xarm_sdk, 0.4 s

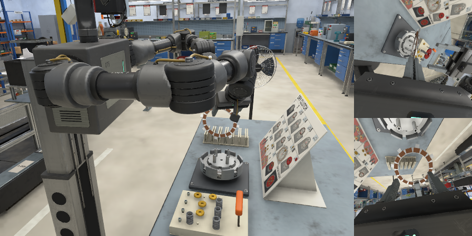R 523 44 251, -20 68 -71, -96 -29 0, 74. L 492 145 242, 21 -67 -71, 20 -68 71, 3. Base. Camera 493 -869 575, -15 92 -36, 99 15 -2
right.set_servo_cartesian([523.2, 44.3, 250.9, 179.9, 45.0, -73.4])
right.set_gripper_position(572)
left.set_servo_cartesian([492.1, 144.7, 241.8, 135.1, -0.2, 16.8])
left.set_gripper_position(20)
base.move(0.0, 0.0, 0.0)

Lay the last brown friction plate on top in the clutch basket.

right.set_servo_cartesian([515.1, 66.0, 227.5, 179.9, 45.0, -73.4])
left.set_servo_cartesian([492.2, 145.0, 242.0, 135.0, -0.2, 16.9])
left.set_gripper_position(0)
